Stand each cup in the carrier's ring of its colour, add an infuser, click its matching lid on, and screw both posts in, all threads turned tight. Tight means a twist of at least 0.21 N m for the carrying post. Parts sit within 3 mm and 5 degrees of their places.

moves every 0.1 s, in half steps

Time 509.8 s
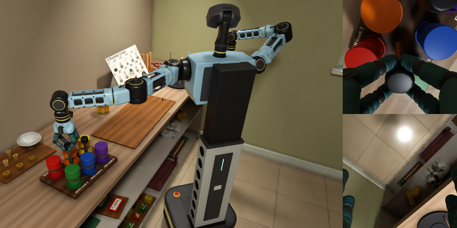C531 R603663674500600500404500471112t519434631i519566631m481566631r481434631e664589633 L395688481500600500600500497000t519507628i519491629m481487630r481512630e467629504

hold
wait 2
L503496503
hold
L505496503
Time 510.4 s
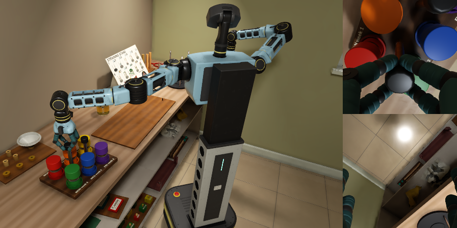C531 R603663674500600500404500471112t519434631i519566631m481566631r481434631e664589633 L395688481500600500600500497000t519507628i519491629m481487630r481512630e468629504

hold
hold
hold
hold
L502498501496500501500
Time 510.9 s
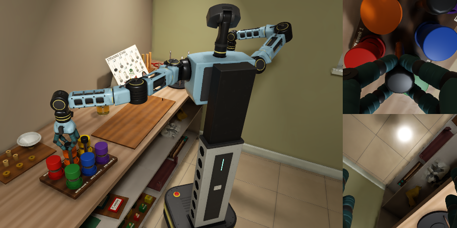C531 R603663674500600500404500471112t519434631i519566631m481566631r481434631e664589633 L395688481500600500600500497000t519507628i519491629m481487630r481512630e468629504

L501498504492500500500
L501502504
L501506504
L502510501
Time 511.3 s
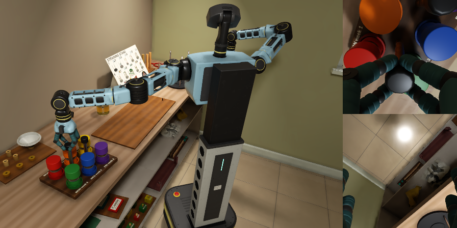C531 R603663674500600500404500471112t519434631i519566631m481566631r481434631e664589633 L395688482501600497600499497000t519507628i519491629m481487630r481512630e468629504

L502512499
L502512499e502512501
L502514499e501514502
L502514501
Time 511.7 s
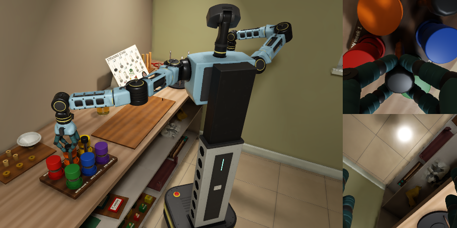C531 R603663674500600500404500471112t519434631i519566631m481566631r481434631e664589633 L395691482500600497600499497000t519507628i519491629m481487630r481512630e468630504

L502512501
L502512501
L502508499
hold
